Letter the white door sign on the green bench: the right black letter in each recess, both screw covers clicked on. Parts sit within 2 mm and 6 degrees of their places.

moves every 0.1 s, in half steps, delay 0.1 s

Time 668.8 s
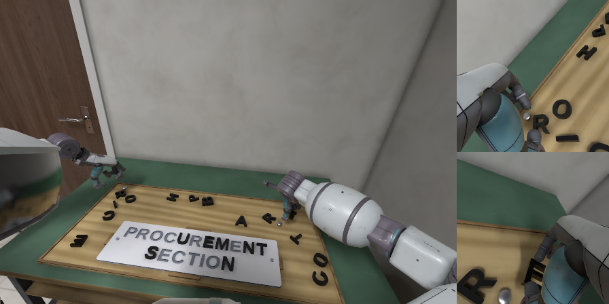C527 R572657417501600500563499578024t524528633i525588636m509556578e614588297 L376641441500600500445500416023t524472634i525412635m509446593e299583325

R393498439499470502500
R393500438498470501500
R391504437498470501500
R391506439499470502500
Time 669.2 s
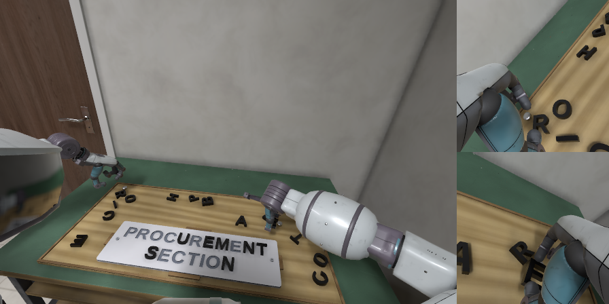C527 R547656402501600500543499590024t524528633i525588636m509556578e615587294 L376641442500600500445500416023t524472634i525412635m509446593e299583325

R391508439499470502500e494506513
R393510439498472501500e492508521
R402510444498472501500e489512522
R413512449499476502500e490516520
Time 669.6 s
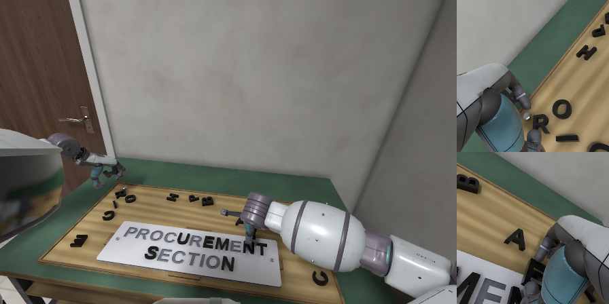C527 R524658389501600500523500597024t524528633i525588636m509556578e613589297 L376641442500600500445500416023t524472634i525412635m509446593e299583325

R436516463499482502500
R459520476499488502500
R480520490
R493520496
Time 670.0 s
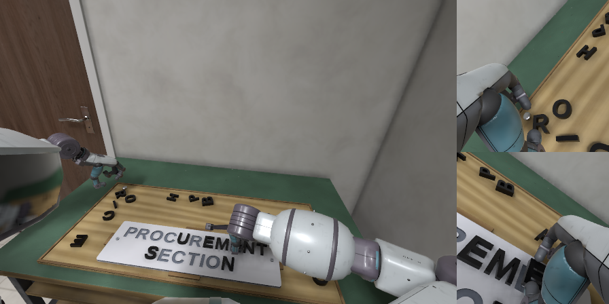C527 R515661384500600501514499599024t524528633i525588636m509556578e612592300 L376641442500600500445500416023t524472634i525412635m509446593e299583325

R500514500
hold
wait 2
R502498501
R504500501
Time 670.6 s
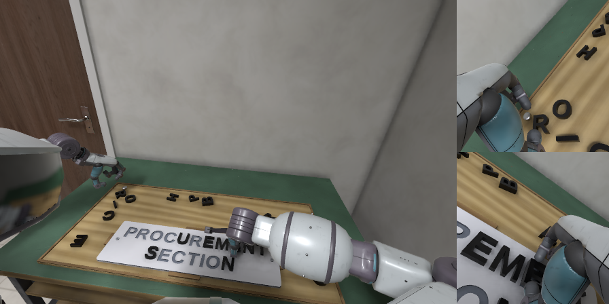C527 R514664384500600500514500599024t524528633i525588636m509556578e612593300 L376641442500600500445500416023t524472634i525412635m509446593e299583325

R504504501
R502508501
R500512500
R498514499
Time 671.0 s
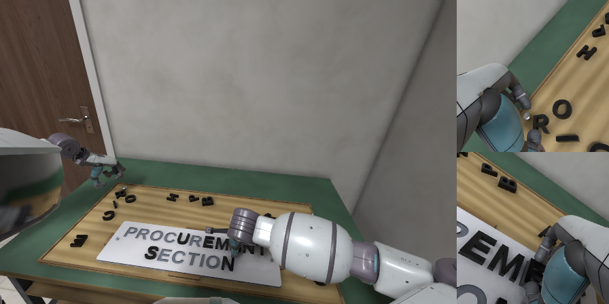C527 R515665384500600500514500599024t524528633i525588636m509556578e612594300 L376641442500600500445500416023t524472634i525412635m509446593e299583325

hold
R500506500
hold
hold
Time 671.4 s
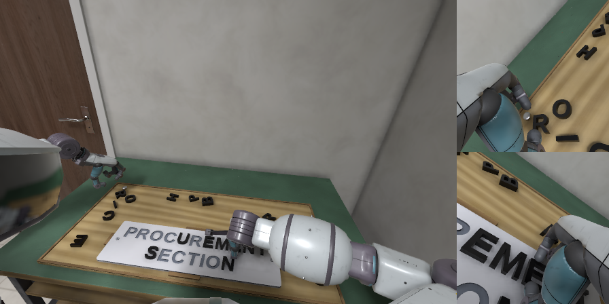C527 R515666384500600501514499599024t524527634i525588635m509556578e612594300 L376641441500600500445500416023t524472634i525412635m509446593e299583325

Rt500503499i500496499
R502500501t500499500i500499500
R502498501i500501500
R500496500t500499500
R498486499t500499500i500502500
R499476502500498500500t500497500i499504500m500499505
R509470511500492500500t500498500m500498509
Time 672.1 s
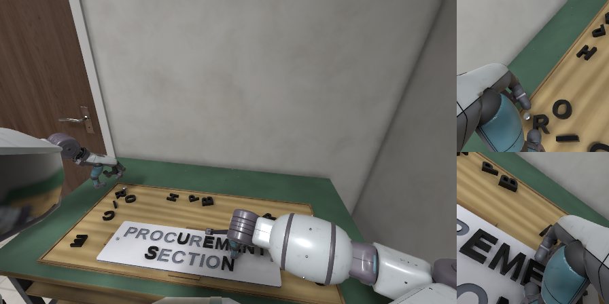C527 R515664384500600501514500599026t524526634i525589635m509556578e612593300 L376641442500600500445500416023t524472634i525412635m509446593e299583325

R522470523498482499500m500498509
R545476544498468499500m500500508
R565484563500456500500m500500506
R575490572500450500500
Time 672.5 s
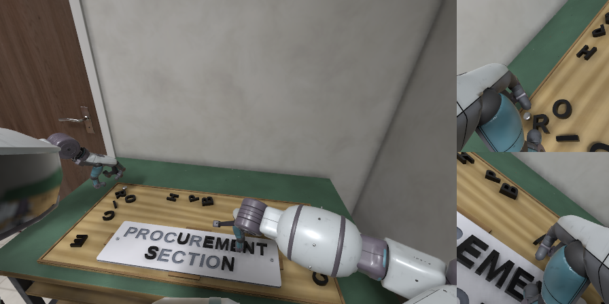C527 R521658390501600499496501600029t524524634i524592636m509554590e615588294 L375641442500600500445500416023t524472634i525412635m509446593e299583325

R576494574500448500500
R572498573501450502500e504482495
R569502570501452502500
R566506567502454501500
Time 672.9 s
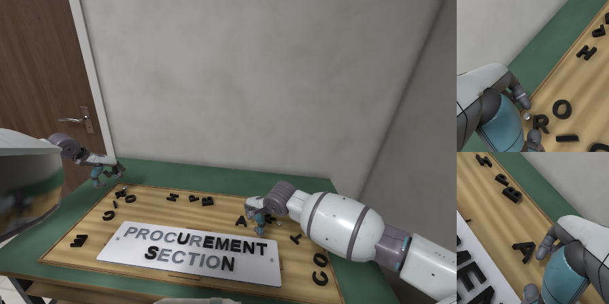C527 R536658405501600499460501592029t524524634i524592636m509554592e616584292 L376641442500600500445500416023t524472634i525412635m509446593e299583325

R564512565502456501500
R555516556502462501500
R539522538500472500500
R521524521500484500500
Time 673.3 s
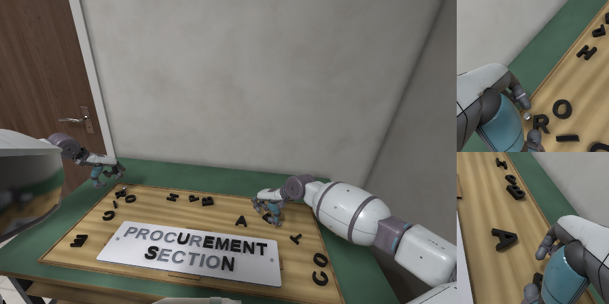C527 R549660418500600500435500576029t524524634i524592636m509554592e613587299 L376641442500600500445500416023t524472634i525412635m509446593e299583325

R508522507
R502516499
hold
R498502499
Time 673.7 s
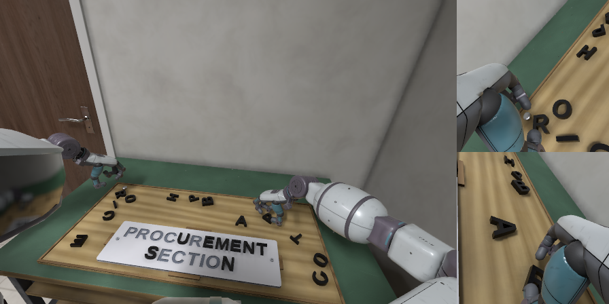C527 R551664419500600500432500573029t524524634i524592636m509554592e613588300 L376641442500600500445500416023t524472634i525412635m509446593e299583325

hold
hold
R502502501
R504506501
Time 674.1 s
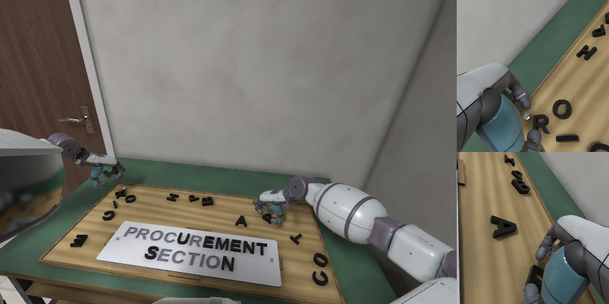C527 R550665419500600500432500573029t524524634i524592636m509554592e612588300 L376641442500600500445500416023t524472634i525412635m509446593e299583325

R502510499
R500512500
R500510500
R500508500
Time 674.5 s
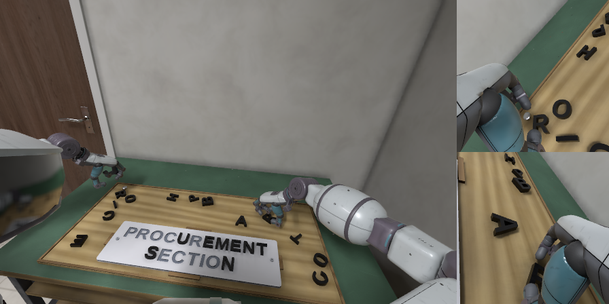C527 R551666419500600500432500573029t524524634i524592636m509554592e612589300 L376641442500600500445500416023t524472634i525412635m509446593e299583325

hold
hold
hold
Rt500504500i500497500
Rt500506500i501496500
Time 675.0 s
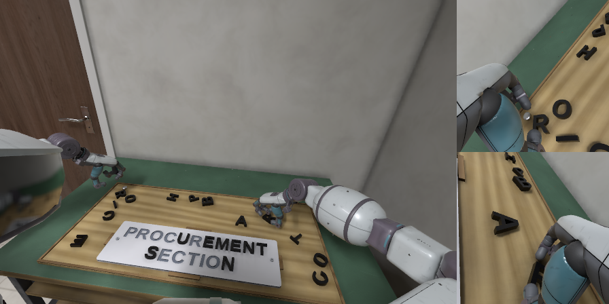C527 R551667419500600500432500573028t524525634i524592636m509554592e612589300 L376641442500600500445500416023t524472634i525412635m509446593e299583325

hold
Ri501495500
Rt500499499i500498499
Rt500501498i500496498m500500498
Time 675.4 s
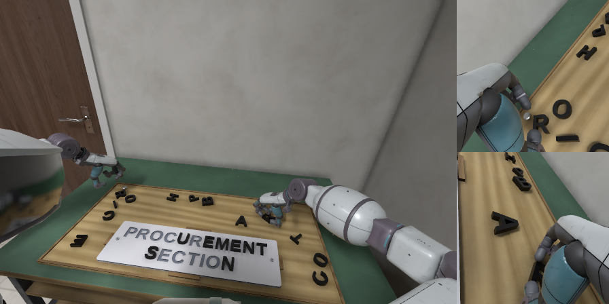C527 R551667419500600500432500573023t524528634i525588636m509554592e612589300 L376641442500600500445500416023t524472634i525412635m509446593e299583325

Rt501504498i501495498m500499496
Rt501505499
Rt501506499i501494499m500500496
Rm500500496
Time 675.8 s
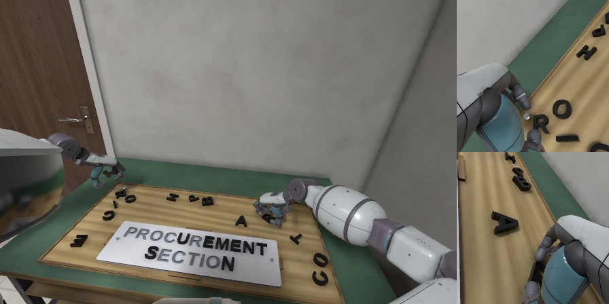C527 R551667419500600500432500573023t524528633i526588635m509553589e612589300 L376641442500600500445500416023t524472634i525412635m509446593e299583325

Rm500500496
Rm500500496
hold
R500494500m500500496
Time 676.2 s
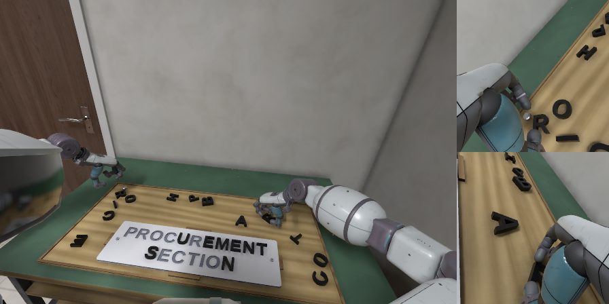C527 R551667419500600500432500573023t525527634i525587635m509554583e612589300 L376641442500600500445500416023t524472634i525412635m509446593e299583325

R500482500
R490470497500502500500
R474466490500508500500m500502498
R446466478501516498500e504484495
